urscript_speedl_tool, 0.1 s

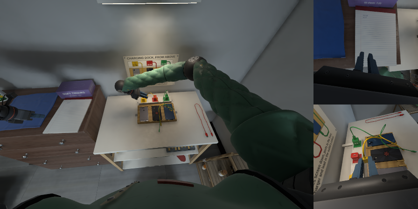R -81 657 631, 79 60 13, 17 -1 -99, 15. L -662 544 362, 8 88 47, 99 -1 -16, 13. Base. Head -6 50. Camera 1610, 0 77 64, 100 -1 0

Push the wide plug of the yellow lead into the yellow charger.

speedl(in_tool([-0.108, -0.178, -0.060, -0.13, 0.32, 0.21]), a=5) # right
rq_move(255) # right
speedl(in_tool([0.000, 0.000, 0.000, 0.00, 0.00, 0.00]), a=5) # left
rq_move(226) # left
set_base([0.000, 0.000, 0.00])
set_head([0.00, 0.00])
